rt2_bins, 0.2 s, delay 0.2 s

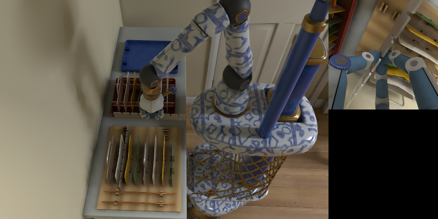R 385 129 180, 3 -9 -100, 0 100 -9, 0, tips 0 -14 145, 5 0 144, -5 0 144. Base. Camera 295 820 1143, 4 -60 -80, -100 -4 -2

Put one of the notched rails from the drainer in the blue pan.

0 125 90 128 130 128 128 223 128 128 128 128 128 128 128 128 128 128 128 128
